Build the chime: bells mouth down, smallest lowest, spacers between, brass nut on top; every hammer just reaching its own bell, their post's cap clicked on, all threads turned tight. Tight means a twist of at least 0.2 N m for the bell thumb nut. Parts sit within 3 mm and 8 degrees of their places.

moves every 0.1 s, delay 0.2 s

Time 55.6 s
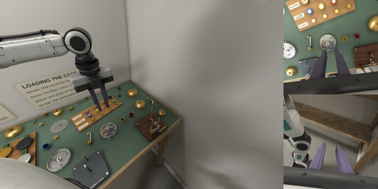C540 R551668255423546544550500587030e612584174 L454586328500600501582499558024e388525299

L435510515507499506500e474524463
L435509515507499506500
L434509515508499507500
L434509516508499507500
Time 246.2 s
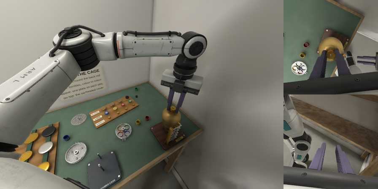C540 R551668256423546544550500587030e612584174 L535587326501600500582499442024e460521319

hold
L500501501
hold
L500501501500500500510
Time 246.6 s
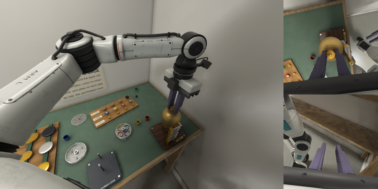C540 R551668256423546544550500587030e612584174 L535588326501600500544499410024e460524320

hold
hold
hold
L500497501
L497483504500499500500e498489498
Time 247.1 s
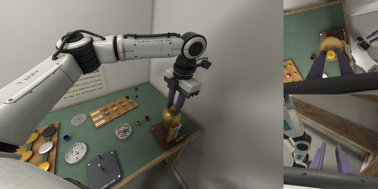C540 R551668256423546544550500587030e612583173 L535588326500600500543499410034e460524320

L493471510501496500500e494483497
L483479527502490498500e483490501
L473494543502485497500e473501505
L468505550502483496500e470506506
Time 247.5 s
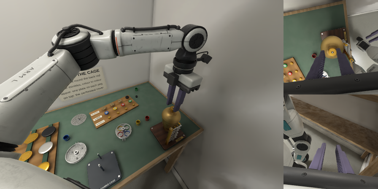C540 R551668256423546544550500587030e612584174 L533582328501600500546500411034e459520319

L467509551502482497500e472506504
L467509550503482497500e476506503
L468509551504482497490e479507502
L468509551504482497500e483508502
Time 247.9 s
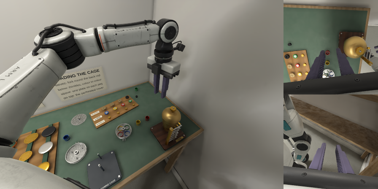C540 R551668256423546544550500587030e612584173 L521582348505600504566499425034e447522321

L467509551504482498500e487507501
L467510551504482498500e492507501
L468512550504483498500e497510502
L471521546504484499500e500512501
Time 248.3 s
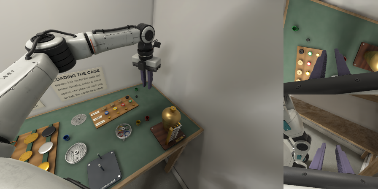C540 R551668256423546544550500587030e612584174 L505586373508599511586499449024e439526322

L475532539504486499500
L483544527503491499500
L491550515502495500500
L497542506
